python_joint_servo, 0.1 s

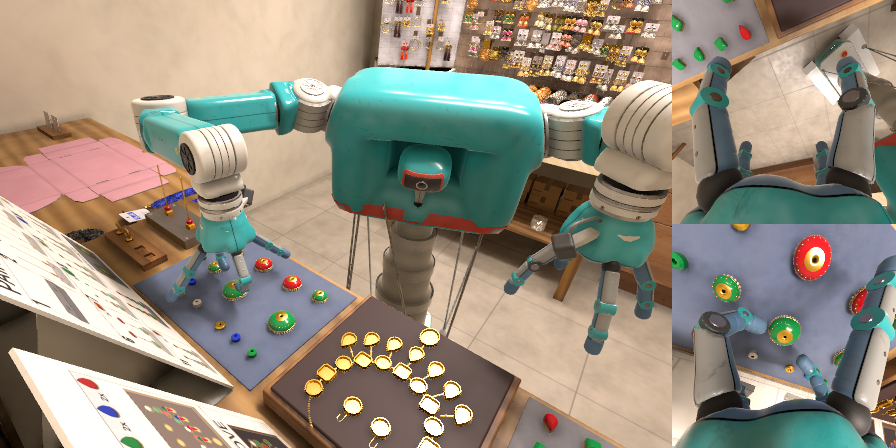R joints 77 64 -57 103 92 -97 6, 478 -270 28, 1 1 -100, 65 76 1, 48, tips 0 -32 114, 97 0 108, 0 29 111, -93 0 111. L joints 92 55 -59 95 -80 105 -28, 485 202 120, -1 0 -100, 0 -100 0, 126, tips 0 73 123, 73 0 123, 0 -73 123, -73 0 123. Torso joints 315. Base. Camera 893 -3 431, -83 -20 -53, -25 97 3
right.servo_j([1.337, 1.115, -1.003, 1.802, 1.603, -1.684, 0.102])
right.gripper.move(0.048)
right.move_thumb(0.000, -0.032, 0.114)
right.move_index(0.097, 0.000, 0.108)
right.move_middle(0.000, 0.029, 0.111)
right.move_ring(-0.093, 0.000, 0.111)
left.servo_j([1.606, 0.954, -1.024, 1.650, -1.405, 1.832, -0.497])
left.gripper.move(0.126)
left.move_thumb(0.000, 0.073, 0.123)
left.move_index(0.073, 0.000, 0.123)
left.move_middle(0.000, -0.073, 0.123)
left.move_ring(-0.073, 0.000, 0.123)
torso.move(0.315)
base.move(0.000, 0.000, 0.000)

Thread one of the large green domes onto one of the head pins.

right.servo_j([1.332, 1.113, -1.006, 1.803, 1.598, -1.681, 0.097])
right.gripper.move(0.049)
right.move_thumb(0.000, -0.032, 0.112)
right.move_middle(0.000, 0.031, 0.111)
right.move_ring(-0.096, 0.000, 0.108)
